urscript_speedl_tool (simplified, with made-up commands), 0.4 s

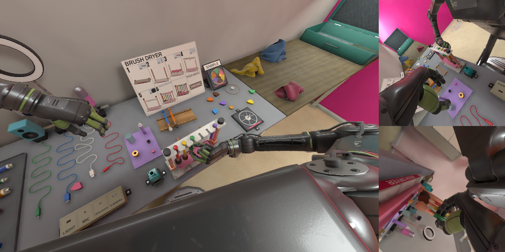R 16 494 218, -90 2 44, -44 -3 -90, 10, tips 15 34 124, 24 59 125, 7 59 125, -10 43 56, -22 42 51. L -306 344 205, 1 100 1, -99 1 -16, 42, tips 15 -18 124, 24 -75 125, 6 -76 126, -10 -40 66, -22 -39 59. Base. Head -16 56. Camera 626, 0 83 55, 100 0 0

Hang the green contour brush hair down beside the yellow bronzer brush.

right: speedl(in_tool([0.000, 0.001, 0.000, 0.00, -0.01, -0.02]), a=5)
right: rq_move(207)
right: set_thumb([-0.001, -0.010, 0.001])
right: set_index([0.001, 0.013, 0.000])
right: set_middle([0.000, 0.009, 0.000])
right: set_ring([0.000, -0.002, 0.005])
right: set_little([0.000, 0.000, 0.000])
left: speedl(in_tool([0.000, 0.000, 0.000, 0.00, 0.00, 0.00]), a=5)
left: rq_move(144)
left: set_thumb([0.000, 0.000, 0.000])
left: set_index([0.000, 0.000, 0.000])
left: set_middle([0.000, 0.000, 0.000])
left: set_ring([0.000, 0.000, 0.000])
left: set_little([0.000, 0.000, 0.000])
set_base([0.000, 0.000, 0.000])
set_head([0.00, 0.00])
